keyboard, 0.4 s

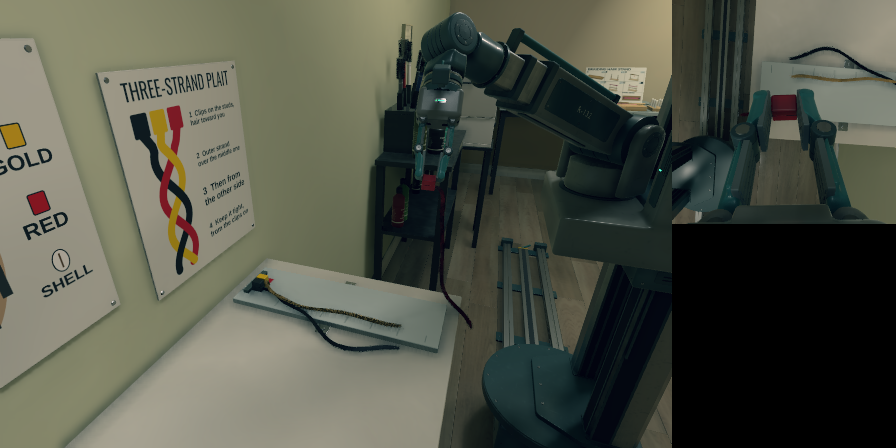R 152 197 606, -18 84 -51, -96 -5 26, 21. Base. Camera 1271, -1 43 90, 100 2 0

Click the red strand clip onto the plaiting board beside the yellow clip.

> a98 f70 w39 k15 e3 j3 x21
